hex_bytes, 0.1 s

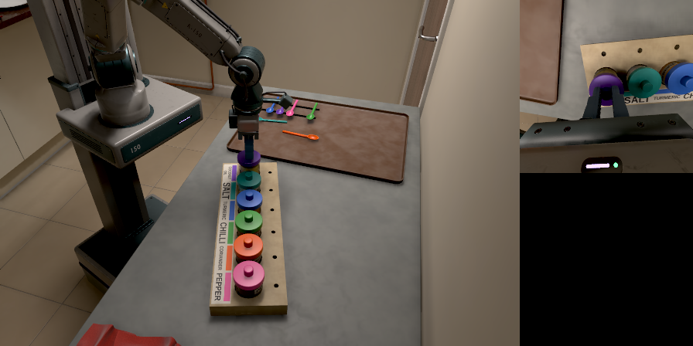R -30 579 794, 0 100 0, 2 0 -100, 16. Base. Camera 679, 0 63 77, 100 1 0

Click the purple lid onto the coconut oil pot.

809803811800800800FF8800800800
